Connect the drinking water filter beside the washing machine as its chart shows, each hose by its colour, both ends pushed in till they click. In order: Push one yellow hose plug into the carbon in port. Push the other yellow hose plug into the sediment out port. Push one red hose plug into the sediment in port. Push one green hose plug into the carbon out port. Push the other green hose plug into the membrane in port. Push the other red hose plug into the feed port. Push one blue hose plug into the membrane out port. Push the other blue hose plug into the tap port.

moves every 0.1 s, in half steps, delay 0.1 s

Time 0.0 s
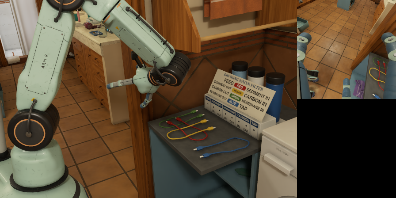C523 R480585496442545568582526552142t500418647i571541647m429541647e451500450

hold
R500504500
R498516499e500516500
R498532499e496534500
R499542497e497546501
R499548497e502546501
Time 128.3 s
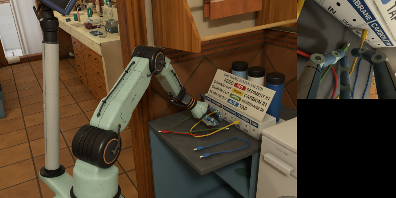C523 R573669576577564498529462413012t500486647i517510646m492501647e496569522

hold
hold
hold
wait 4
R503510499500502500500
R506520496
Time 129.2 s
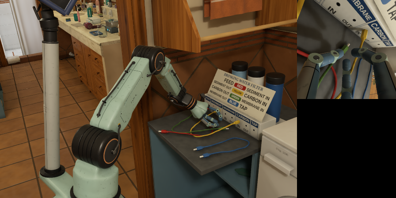C523 R573669576577564498529462413017t500485647i517510646m487508647e496569522

R510526495
R512528496
R510526495
R506520496
R503512497
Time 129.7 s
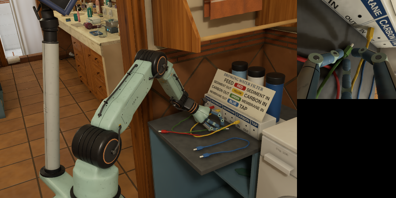C523 R576676575577564497529462412017t500485647i517510646m487508647e498574523

R503508499
Rt500498501m499500500
R501506498t500496502
Rt500494502m497499500
Rt500493503m496498501
Rt500502503m504494501
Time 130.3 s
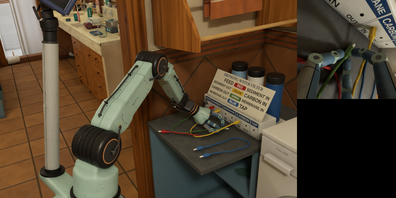C523 R576677575577564497529462412016t500486646i517510646m487508646e499575524

Rt500507503m507493500
Rt500506502m507493500
Rm508493499
Rm510490496
Rm513487492
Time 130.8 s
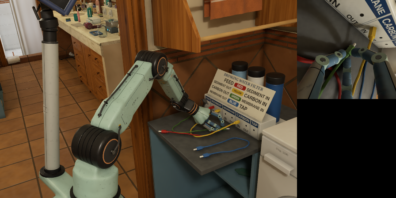C523 R576677575577564497529462412012t500490649i517510646m490507650e499575524

hold
hold
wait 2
R503502497
R503498497
R503498499500502500500
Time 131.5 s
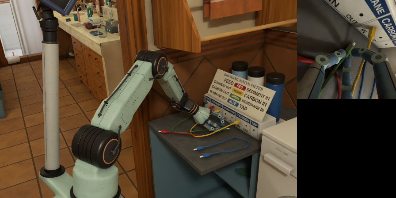C523 R576677575577564497529462412012t500489650i517510646m490506650e499575524

Rm501499497
Rm499500498
Rm498500498
Rt500504497m502496496
Rt500502495m505494495
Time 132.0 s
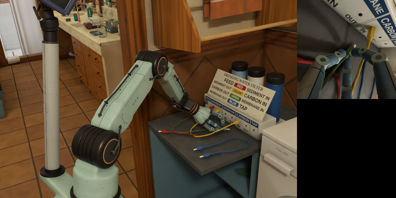C523 R576676575577564497528462412013t500490649i517510646m488508649e499575524

Rt500499495
Rt500502494
Rt500506494
Rt500511496
Rt500513498m504496498
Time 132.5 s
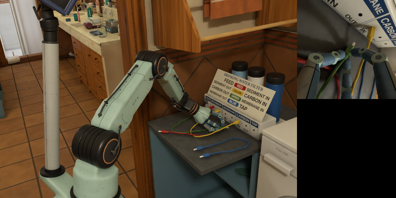C523 R576676575577564497528462412013t500489644i517510646m490506646e499575524

hold
hold
hold
hold
Rm505490498
Rm504486499
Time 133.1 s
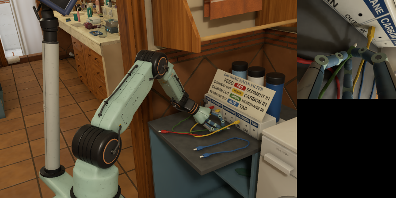C523 R576676575577564497528462412011t500494646i517510646m490511647e499575524

Rm502484499
Rm503481497
Rm507482494
Rm508483494
hold
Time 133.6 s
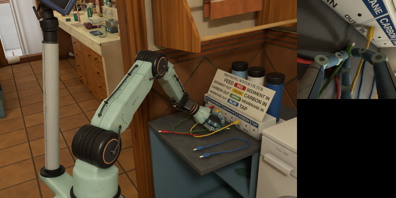C523 R576676574577564497528462412011t500493646i517510646m487506651e498574524

hold
hold
R502498501
R502492501
R500484500
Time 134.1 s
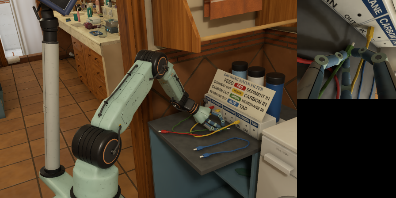C523 R576676574577564497528462412012t500493647i517510646m486505651e498574523

R500480500
R500486500
hold
hold
hold
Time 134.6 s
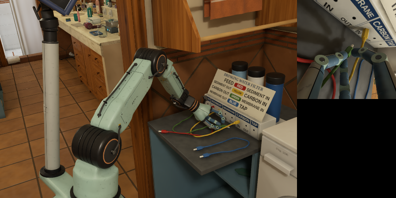C523 R576672574577564497528462412012t500494646i517510646m483502652e498572522

R500490500501498498500
R501478498501494496500
R500468494501490492500
R504460491501486487500
R504460484501480487500
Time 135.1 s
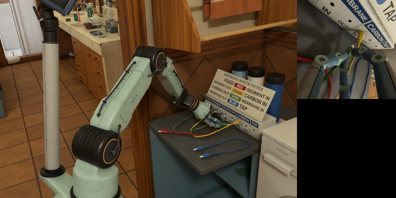C523 R576668574579561500531461413012t500494646i517510646m483502652e497568520

R505464476501476487500
R507470466501472487500
R508478458500470489500
R508486452498468493500
R512496449499470497500
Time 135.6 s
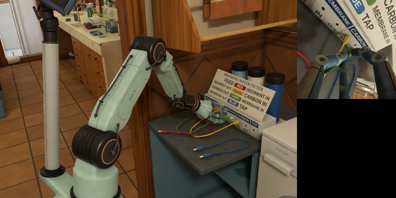C523 R578659567583552520546457422012t500494646i517510646m483501652e497557511

R520512450500474500500
R530526456499476502500
R544536476499482502500t500506497m513490493
R552542494499488502500m513491493
R543536506500494500500
